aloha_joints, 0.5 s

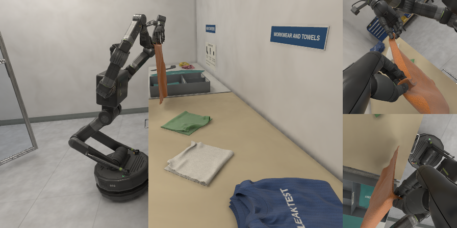R joints 152 25 -78 68 139 -105 168, 398 -24 1307, 15 89 -42, -7 -42 -91, 0, tips 13 36 125, 21 50 126, 3 49 127, -13 47 122, -28 49 110. L joints 143 35 -66 56 139 -109 -29, 406 183 1306, 3 -18 -98, -1 98 -18, 1, tips 18 -38 124, 22 -55 127, 4 -53 126, -13 -47 122, -27 -49 109. Torso joints 164. Base. Camera 802 -1726 1458, -16 91 -37, 99 15 -6
[2.487, 0.611, -1.158, 0.984, 2.419, -1.904, -0.514, 0.01, 0.018, -0.038, 0.124, 0.022, -0.055, 0.127, 0.004, -0.053, 0.126, -0.013, -0.047, 0.122, -0.027, -0.049, 0.109, 2.646, 0.431, -1.366, 1.193, 2.418, -1.833, 2.939, 0.00, 0.013, 0.036, 0.125, 0.021, 0.050, 0.126, 0.003, 0.049, 0.127, -0.013, 0.047, 0.122, -0.028, 0.049, 0.110, 0.164, 0.000, 0.000, 0.000]

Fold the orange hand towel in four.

[2.665, 0.509, -1.642, 0.808, 2.764, -2.016, -0.852, 0.00, 0.017, -0.059, 0.116, 0.020, -0.038, 0.120, 0.004, -0.045, 0.122, -0.013, -0.047, 0.122, -0.027, -0.049, 0.109, 2.640, 0.441, -1.366, 1.214, 2.418, -1.823, 2.945, 0.00, 0.017, 0.060, 0.117, 0.020, 0.040, 0.121, 0.005, 0.042, 0.123, -0.013, 0.047, 0.121, -0.028, 0.049, 0.110, 0.165, 0.000, 0.000, 0.000]
